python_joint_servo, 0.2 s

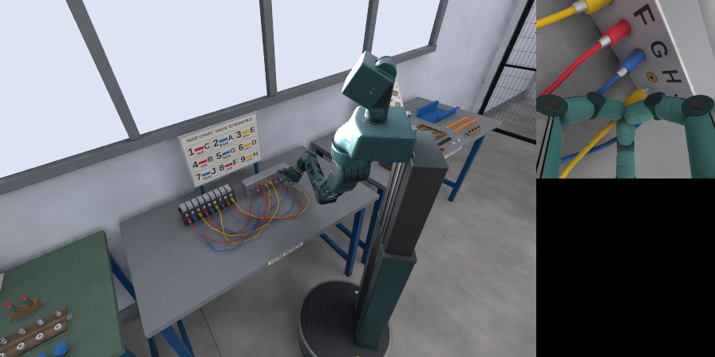R joints 67 28 76 39 -98 33, 394 -465 50, 47 -47 -74, -36 -87 33, 4, tips 0 -10 137, 7 4 133, -10 6 137. Torso joints 717. Base. Camera 143 743 1030, 23 -75 -62, -97 -23 -8
arm.servo_j([1.166, 0.489, 1.320, 0.679, -1.707, 0.578])
arm.gripper.move(0.004)
arm.move_thumb(0.000, -0.010, 0.137)
arm.move_index(0.007, 0.004, 0.133)
arm.move_middle(-0.010, 0.006, 0.137)
torso.move(0.717)
base.move(0.000, 0.000, 0.000)

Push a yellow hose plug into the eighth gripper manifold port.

arm.servo_j([1.158, 0.510, 1.265, 0.676, -1.674, 0.563])
arm.gripper.move(0.000)
arm.move_thumb(0.000, -0.005, 0.134)
arm.move_index(0.006, 0.004, 0.133)
arm.move_middle(-0.004, 0.002, 0.132)
